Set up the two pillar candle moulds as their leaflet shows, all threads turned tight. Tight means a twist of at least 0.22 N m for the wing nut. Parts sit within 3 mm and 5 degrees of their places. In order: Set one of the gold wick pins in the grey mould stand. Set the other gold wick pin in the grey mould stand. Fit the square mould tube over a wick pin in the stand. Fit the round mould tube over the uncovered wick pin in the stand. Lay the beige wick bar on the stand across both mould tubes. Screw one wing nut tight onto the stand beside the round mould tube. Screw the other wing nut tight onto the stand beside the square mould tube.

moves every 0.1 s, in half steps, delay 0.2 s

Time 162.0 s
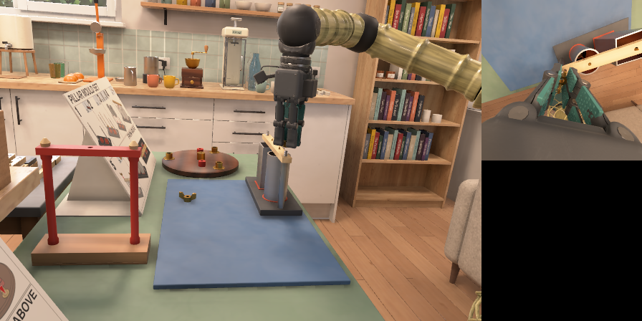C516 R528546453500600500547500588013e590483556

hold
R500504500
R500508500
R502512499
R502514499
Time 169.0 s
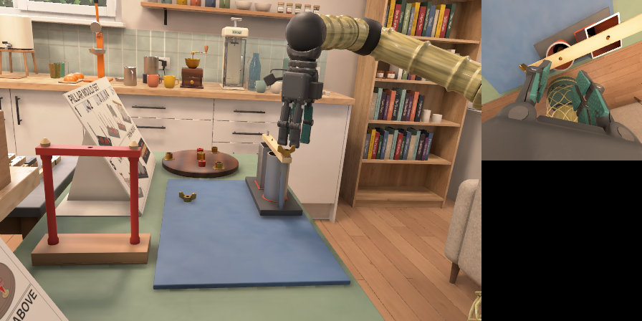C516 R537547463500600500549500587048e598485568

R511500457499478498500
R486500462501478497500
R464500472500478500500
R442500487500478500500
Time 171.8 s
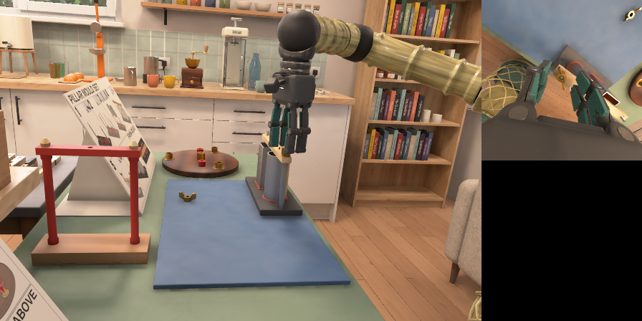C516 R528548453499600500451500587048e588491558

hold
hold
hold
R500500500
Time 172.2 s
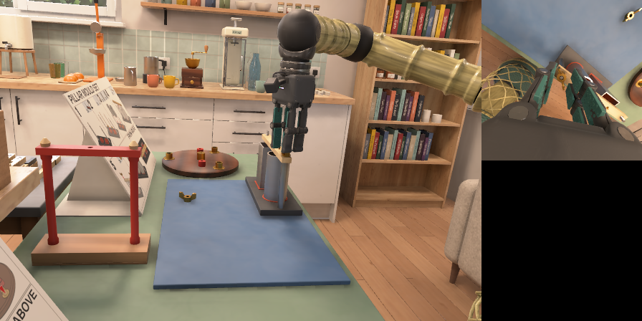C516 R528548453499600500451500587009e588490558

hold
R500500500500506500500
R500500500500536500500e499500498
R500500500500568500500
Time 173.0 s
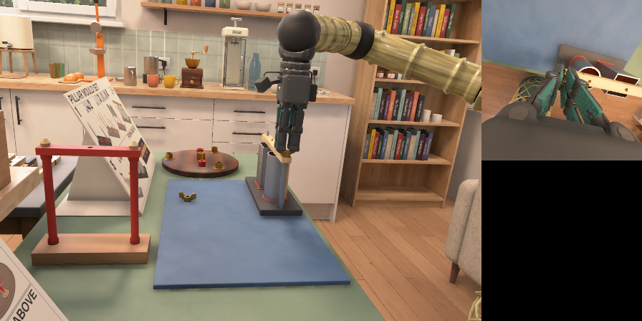C516 R529548453500600500507500600008e589487557

R500500500500586500500
R500500500500584500500e504482495
R500500500500578500500
R500500500500568500500
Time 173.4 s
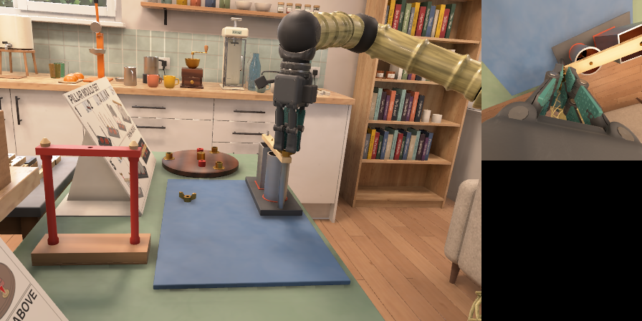C516 R529548453500600500565500576009e590483556

R502500499500554500500
R502500499500540500497
R500500500500524500505
hold
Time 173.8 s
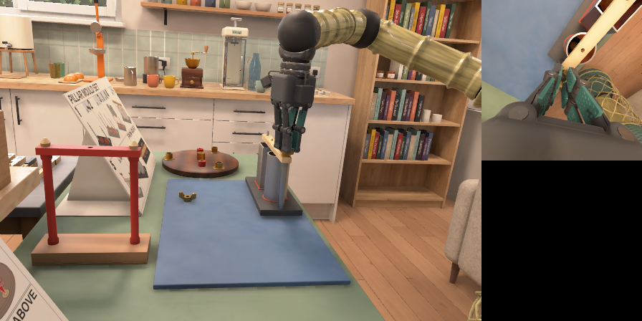C516 R529548453500600500589500545010e591479555

R500500500500504500508
hold
hold
hold
R502500499500502500526
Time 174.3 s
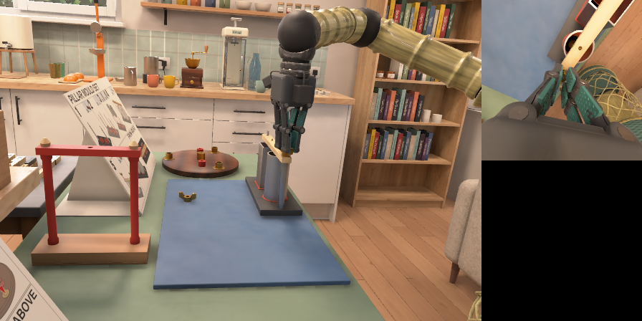C516 R529548453500600500591500541010e591479555

hold
hold
hold
hold
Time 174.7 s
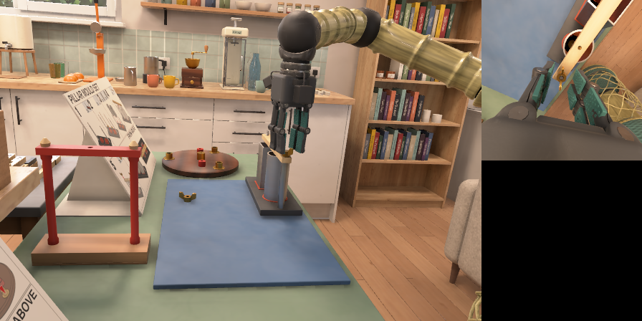C516 R529548453500600500591500540036e591479555

hold
R500482500
R496466500
R472460504500492500500
R446470510502484499500
R416500517502468499500
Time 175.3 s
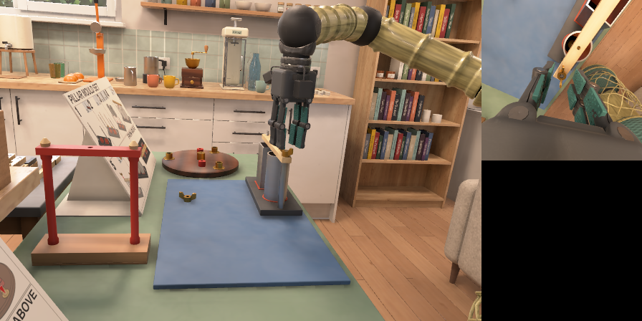C516 R528544453500600500591501541036e591477554

R397530521500452500500
R389552523500442500500
R389560523500436500500
R393566521501432502500
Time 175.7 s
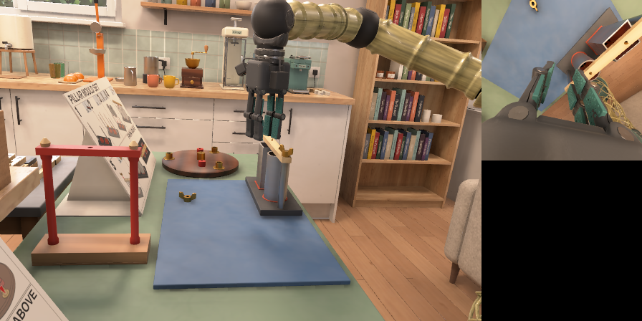C516 R509545457501600500577499564036e585484548

R397568521501432502500
R403574520499436503500
R411580518499442503500
R432580513502456503500
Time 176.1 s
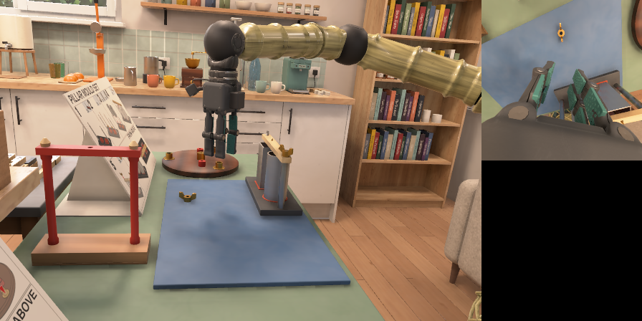C516 R486559461502600500537499593036e576498538

R456572507502470503500
R479554503
R493536504499496503500
R500518500
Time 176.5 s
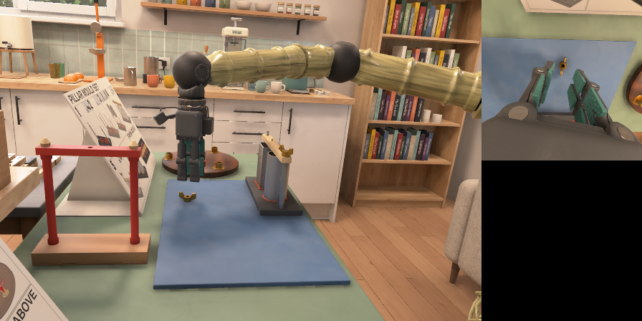C516 R473575464501600501509499600036e572508532

hold
hold
hold
hold
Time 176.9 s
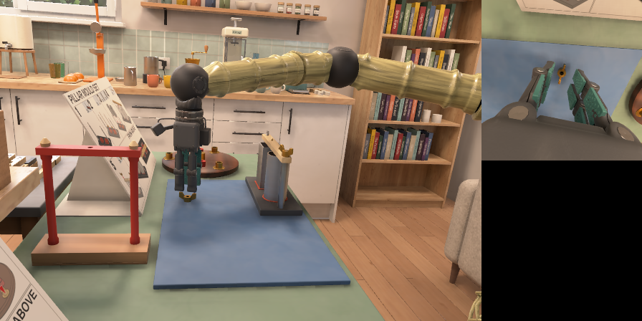C516 R473578464501600500509500600036e572509532

R500516500500500500492
R500534500
R500540500
R499532498501500502500
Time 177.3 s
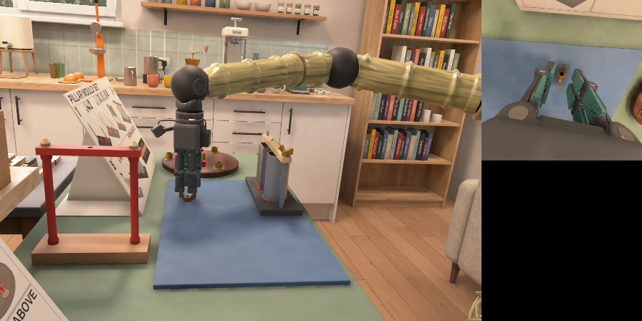C516 R473582464501600500509500600028e571510532

R501516497
hold
hold
R500500500500500500472
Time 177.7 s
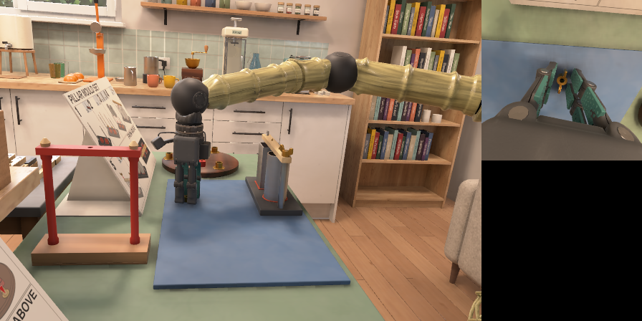C516 R473586464500600501509499600028e571512532

hold
hold
hold
hold
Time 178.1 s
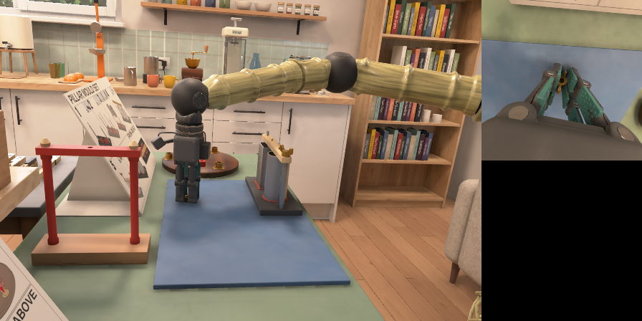C516 R473586464500600501509499600013e571513532

hold
R503482501
R507464505
R528442521500508500500e517474539
R549428539500516500500
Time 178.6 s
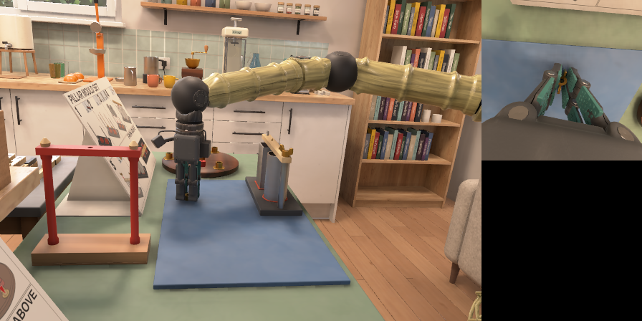C516 R474583464500600501509499600013e572510533

R564422553499526498500
R574422559499532498500
R580428561499536498500
R582430564501540497500
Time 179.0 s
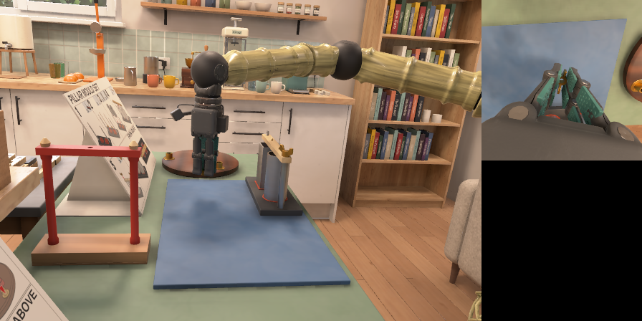C516 R486567474499600501526500597013e581501550

R583432566501542497500
R583434566499542498500
R583438566499538498500
R583442566500534496500
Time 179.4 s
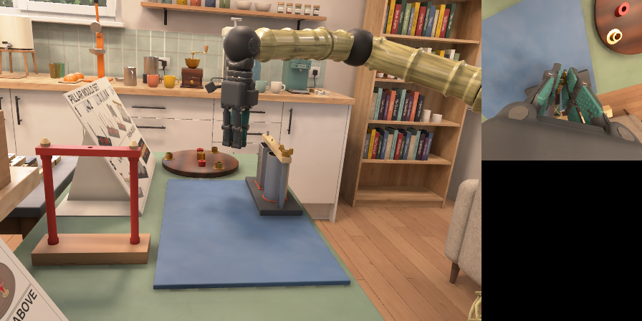C516 R504553488499600501553500585013e595492567

R576458558500528496500
R561478548501520497500
R537500530501510497500
R516516512501504497500
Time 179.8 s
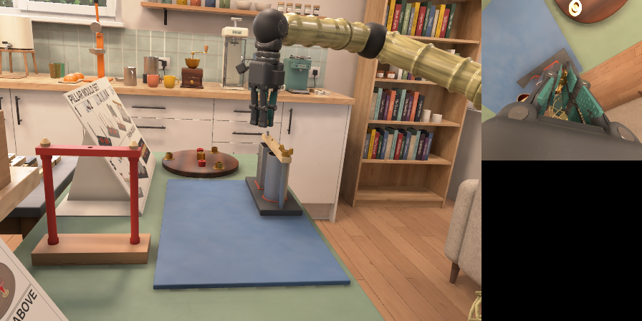C516 R520543500499600500569500572013e609487581

hold
hold
hold
R500500500
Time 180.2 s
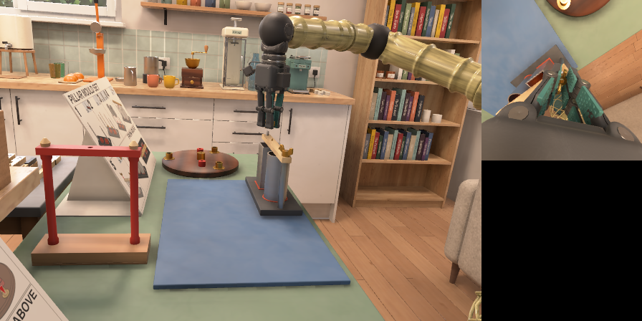C516 R521546502501600501571499571013e611488582

hold
hold
hold
hold
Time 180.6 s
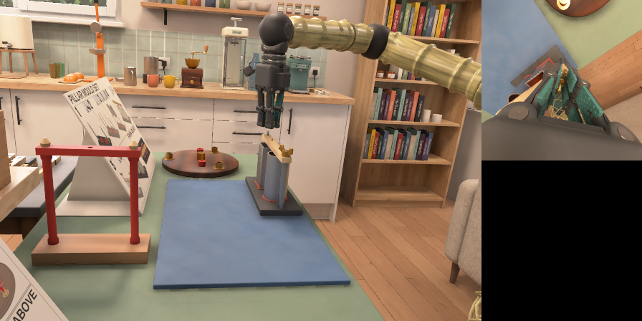C516 R521546502500600501571499571013e611488582

hold
R501504497
R503508496
R503512498
R502514499
R500514500
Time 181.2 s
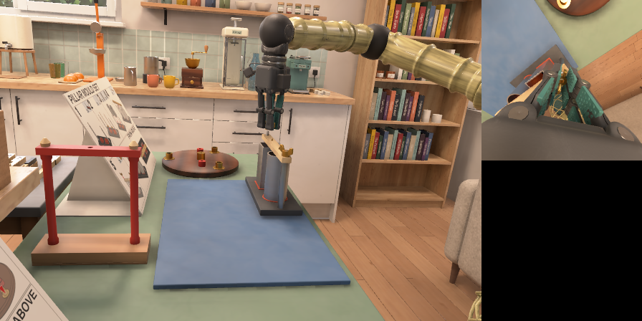C516 R522547502500600501571499571013e611488583

R499514498
R499514498500500500500
hold
hold
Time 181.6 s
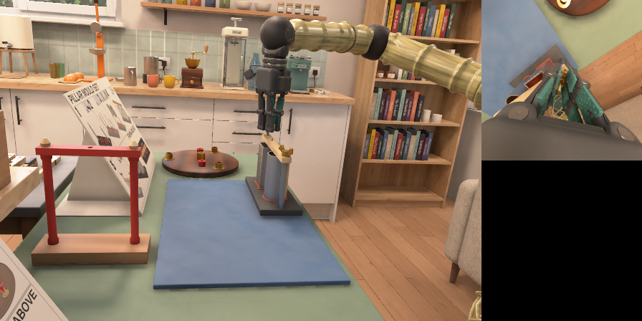C516 R522548502500600501571500571013e611488583

R500506500
R500496500
R500490500
R500484500e501502502
hold
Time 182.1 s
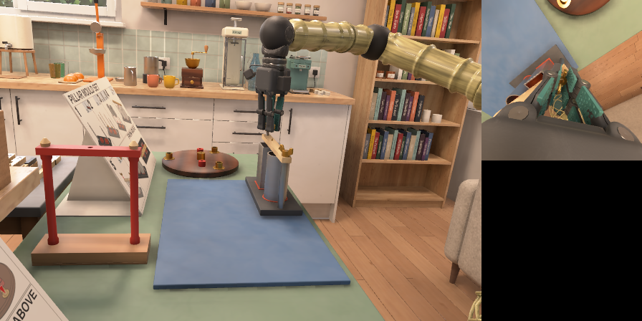C516 R522547502500600501571499571013e611488583

R499496498
hold
hold
hold
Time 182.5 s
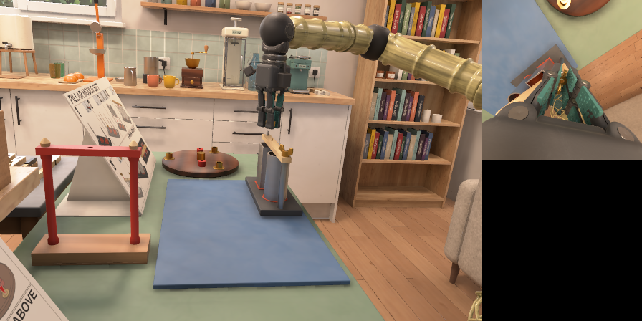C516 R522546502500600501571499571013e611489583

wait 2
R502502499
R502506499
R500512500
R500514500
R500514500
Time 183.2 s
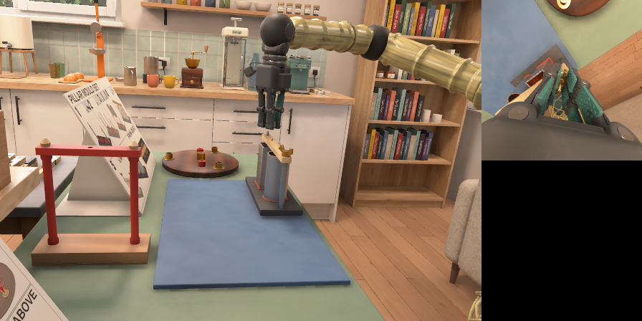C516 R522547502500600501571499571013e611489583

R502512499
hold
R502502499
hold
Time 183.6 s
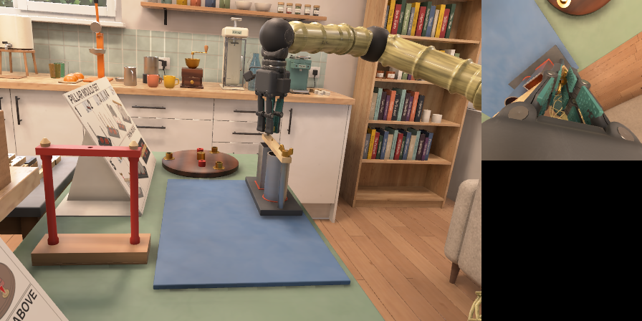C516 R522550502500600501571500571013e611490583

hold
R502500499500544500500
R502500499500588500500
R502500499500604500500
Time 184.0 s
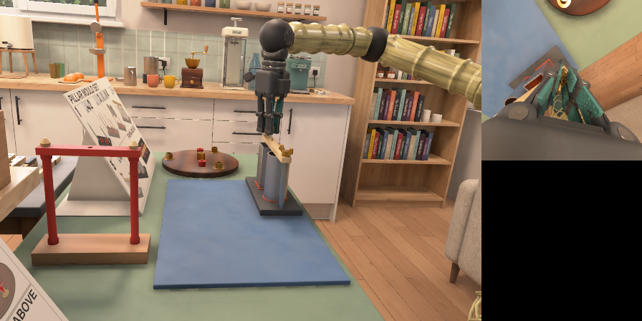C516 R522550502500600500579500562013e611489583

R502500499500606500500e503486496
R502500499500608500500
R502500499500608500500
R502500499500606500500
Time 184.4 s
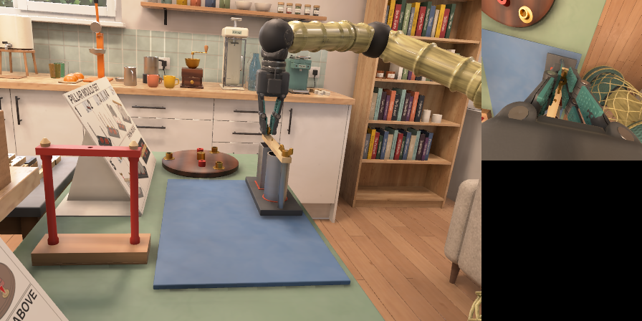C516 R522550502500600500599500488013e611486582

R502500499500606500535
R502500499500580500500
R502500499500538500500
hold
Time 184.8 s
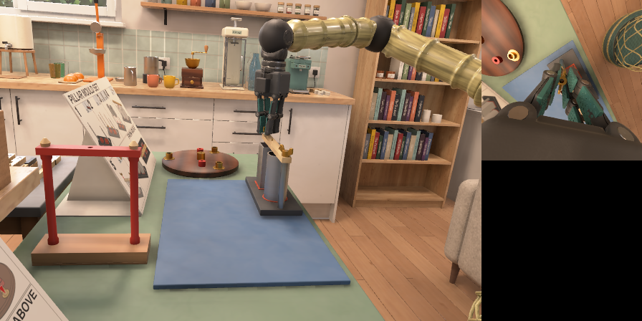C516 R522550502500600500567500426032e612481581

hold
hold
R507486501e506502506
R517476506500498500500
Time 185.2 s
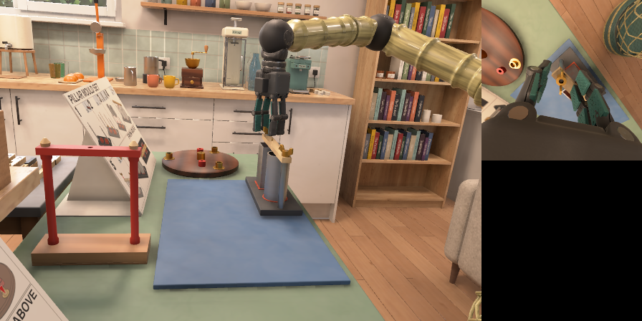C516 R522550502500600500564500423048e612481581

R533482514500490500500
R547492519500482500500
R553500514500480500500
R549500502499480498500
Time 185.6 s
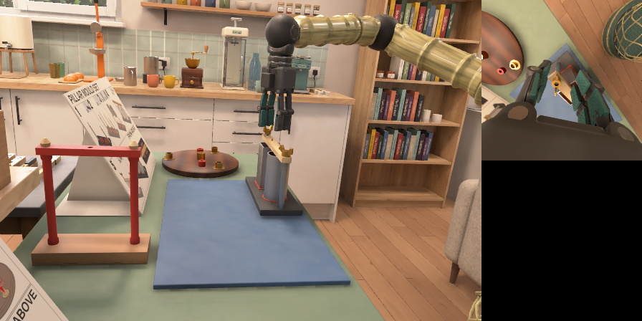C516 R528547505500600500569500428048e618481585

R535500480499478498500
R519498464500478500500
R499500448502478499500
R482500439501478497500
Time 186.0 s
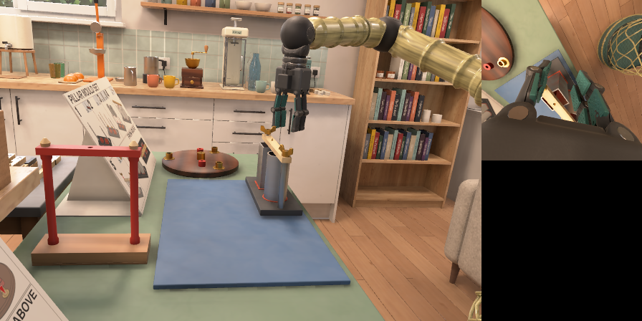C516 R536547502500600500580500440048e621481587

R466500439499478498500
R458500450498478501500e453504460
R457500469498478501500e460510470
R459500488500478500500e472510479
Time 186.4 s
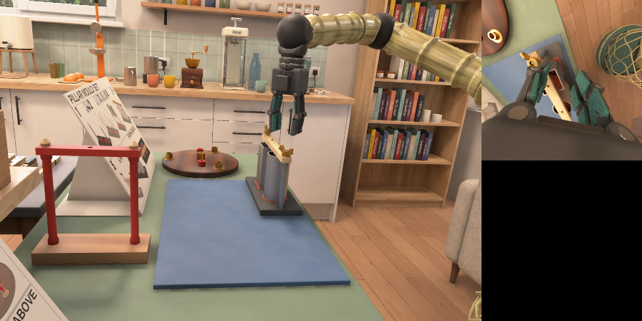C516 R530547490501600500588499453048e611480579

R465500515500480500500
R475502537499480503500
R489500559499478503500
R502500572500478500500
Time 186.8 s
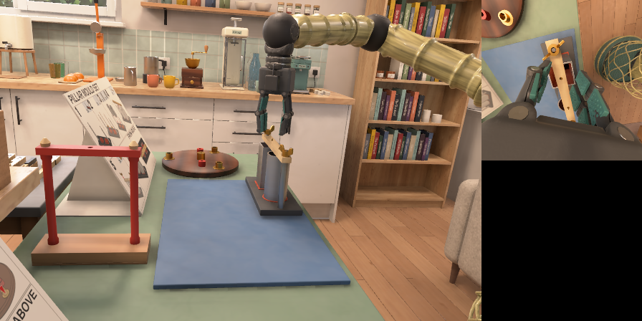C516 R523547492501600500595499468047e608482577

R515500576500478500500
R527500572500478500500
R536498556500480500500
R539498533500480500500
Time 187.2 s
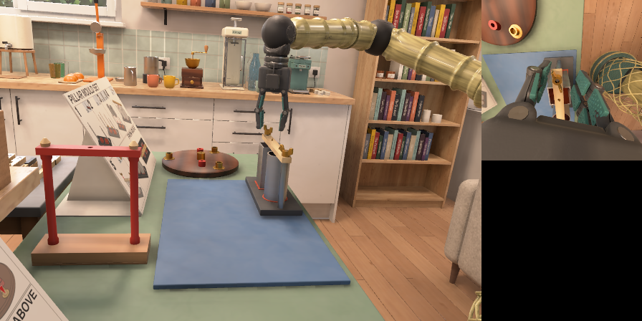C516 R525547508501600499599499484048e617485586

R540500505502478499500
R536500482502478499500
R527500458500478500500
R520500441500478500500e478502485
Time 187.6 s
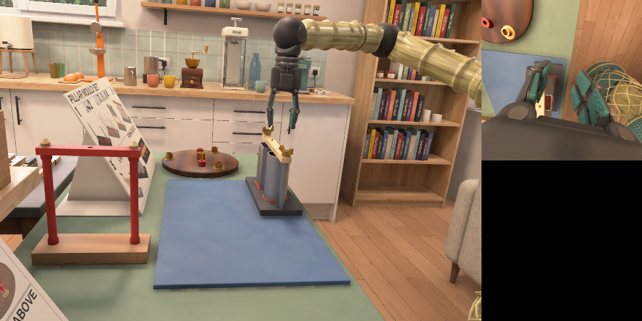C516 R533547511500600500600500500048e623486591

R509500431500478500500
R497500433500480500500
R484498447500480500500
R473500465500478500500
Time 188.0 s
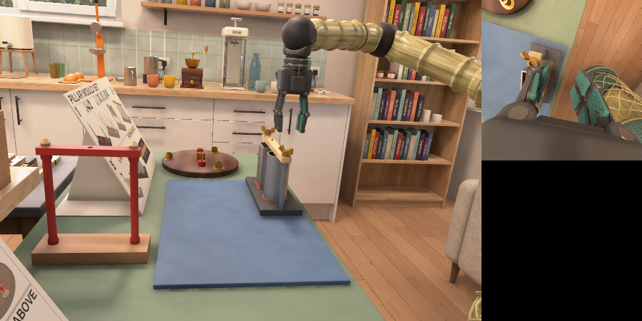C516 R535547498500600500599500516048e617485586

R463500491499478498500
R458500514499478498500
R456500541500478500500
R460500559499478503500
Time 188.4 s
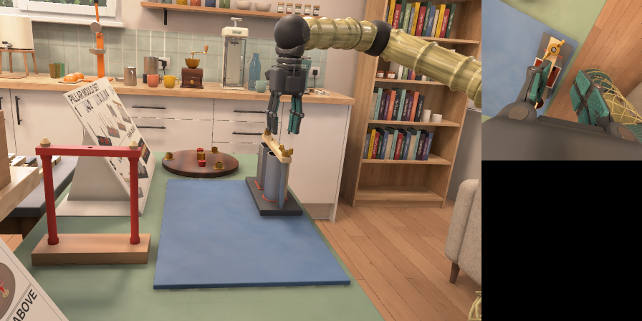C516 R528547495501600500595499531047e611486582

R467500571499480503500
R479500573500480500500
R496500562500478500500
R508500548501478502500
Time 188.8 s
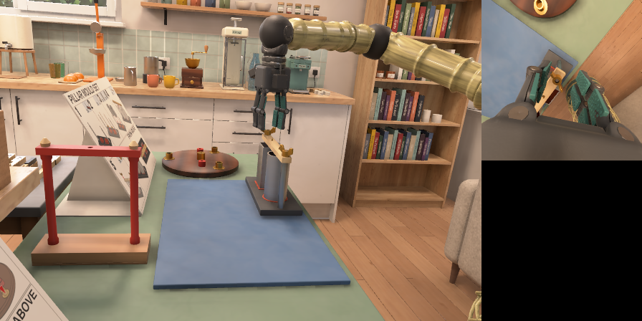C516 R521547509501600499589499546048e614488585

R526500529501480502500
R540500510503480501500e526508522
R549500484502478499500e519510517
R551498465500478500500
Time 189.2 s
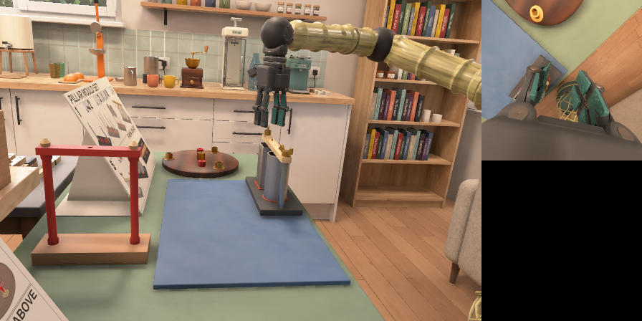C516 R526547516500600500580500560048e620490591

R545498450499478498500
R537498443501478497500
R518500446502478499500
R500502454500478500500
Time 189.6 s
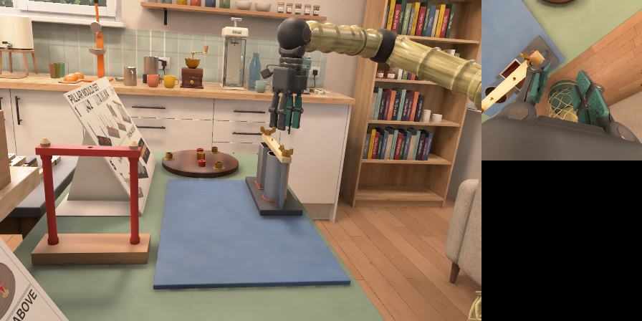C516 R535547507500600500569500572048e621490591

R476500470497478499500
R457500485499478498500
R441500505500480500500
R431500520500480500500
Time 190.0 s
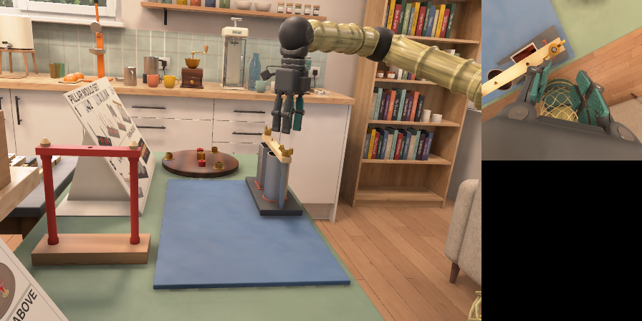C516 R531547500501600500557499582048e615490586

R431500536498478501500
R440500545499478503500
R458500548501480502500
R478500547501480502500
